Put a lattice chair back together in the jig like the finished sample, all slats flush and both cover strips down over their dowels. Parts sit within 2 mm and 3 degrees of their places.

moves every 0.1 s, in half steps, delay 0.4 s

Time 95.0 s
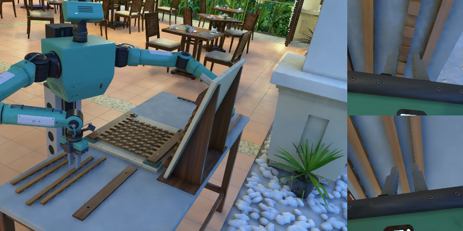C525 R417703528500600500590500456026e326638512 L596710672499600500590501457026e529631732

hold
L498496500500500498483
hold
hold
hold
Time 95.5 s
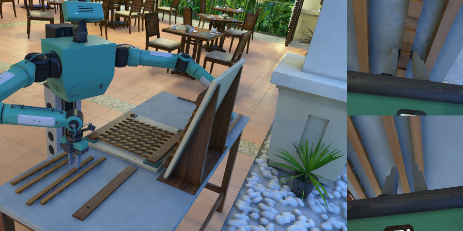C525 R417703528500600500590500456026e326638512 L596714672499600500590501457026e529632731

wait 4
L496496499
hold
hold
hold
L498474500
L496450503
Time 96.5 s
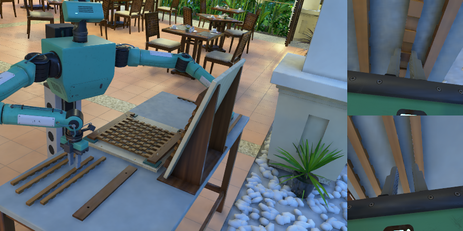C525 R417703528500600500590500456026e326638512 L596714672500600500590500457017e529632731

L487438507500496500500e497470515
L476440511500490500500e494470524
L461448518500482500500e487480539
L445460523500476502500
L429478530500470502500
L416490531500464500500
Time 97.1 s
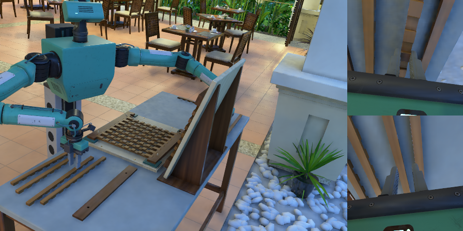C525 R417703528500600500590500456026e326637512 L594705673500600500591500459017e527627736

L412498529500462500500
L411498526500462502500
L408500520500462502500
L407500512500460500500
L405498506498460500500
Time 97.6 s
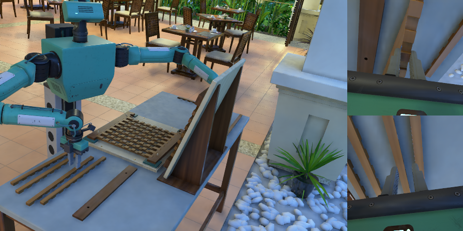C525 R417703528500600500590500456026e326638512 L578698679500600500599500484017e520626753

L406498500498462502500
L407500492500462502500
L409500481500462502500
L409498473500462500500
L412498468500462500500
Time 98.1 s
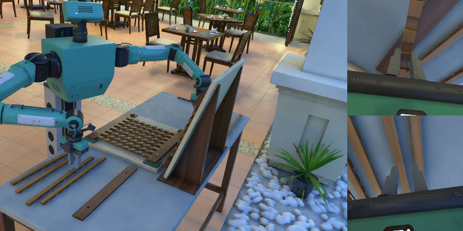C525 R417703528500600500590500456026e326638512 L554698683500600500598500519017e511626765

L415498464500460500500
Re502502500 L419498459500460502500e523494471
L419498453498462502500e531492459
L423498448498462500500
L424500444500462500500
